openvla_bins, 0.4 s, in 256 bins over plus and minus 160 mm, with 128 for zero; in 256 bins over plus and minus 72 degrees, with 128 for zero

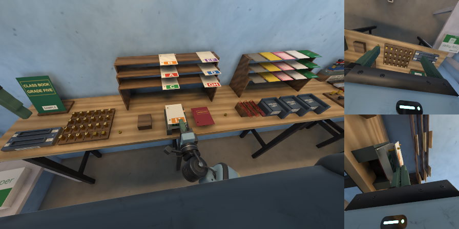R 42 37 535, -17 -74 65, -1 -66 -75, 1. L -407 3 263, 0 65 76, -99 11 -10, 110. Base. Head -8 49. Camera 1372, 0 -65 -76

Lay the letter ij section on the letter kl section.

128 130 130 128 128 128 0 128 128 128 128 128 128 255 128 128 128 128 128
